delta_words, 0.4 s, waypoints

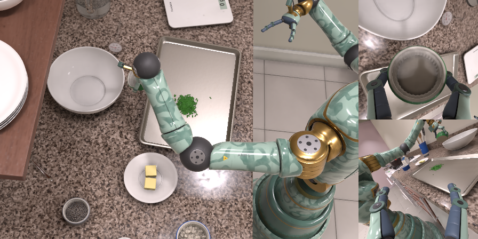R 407 1209 921, -63 9 -77, -69 39 61, 83, tips 0 -50 96, 0 49 97. L -2 1196 739, -9 92 37, 31 -33 89, 61, tips 0 36 96, 0 -36 97. Camera 1337, 8 89 45, 100 -9 0

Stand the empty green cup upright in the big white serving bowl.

L left 88 down 6 away 4 tipnear 4 cw 1 tipleft 26 close 15t500464490i500552476
